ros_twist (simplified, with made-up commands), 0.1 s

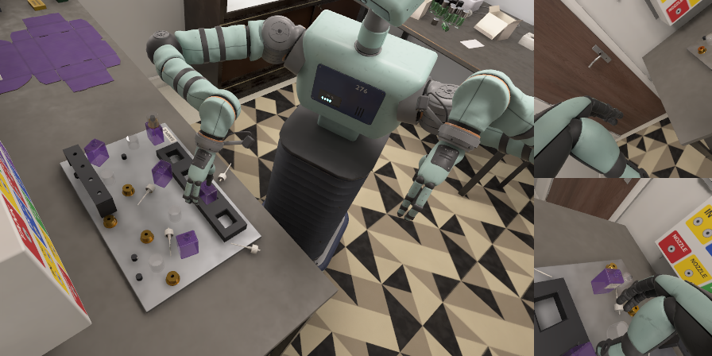R 516 -179 114, -1 1 -100, 100 4 -1, 49, tips 12 8 105, 20 70 105, 5 70 105. L 413 227 311, 0 0 -100, -100 0 0, 81, tips 13 10 103, 18 -89 104, 3 -90 105. Base. Camera 905 119 784, -60 -22 -77, -49 86 14

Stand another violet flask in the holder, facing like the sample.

right_twist: {linear: {x: 0.107, y: 0.036, z: 0.010}, angular: {x: -0.04, y: 0.03, z: 1.29}}
right_gripper: {position: 0.049}
right_thumb: {thumb_x: 0.000, thumb_y: 0.000, thumb_z: 0.000}
right_index: {index_x: 0.000, index_y: 0.000, index_z: 0.000}
right_middle: {middle_x: 0.000, middle_y: 0.000, middle_z: 0.000}
left_twist: {linear: {x: 0.000, y: 0.000, z: 0.000}, angular: {x: 0.00, y: 0.00, z: 0.00}}
left_gripper: {position: 0.081}
left_thumb: {thumb_x: 0.000, thumb_y: 0.000, thumb_z: 0.000}
left_index: {index_x: 0.000, index_y: 0.000, index_z: 0.000}
left_middle: {middle_x: 0.000, middle_y: 0.000, middle_z: 0.000}
cmd_vel: {linear: {x: 0.000, y: 0.000}, angular: {z: 0.00}}
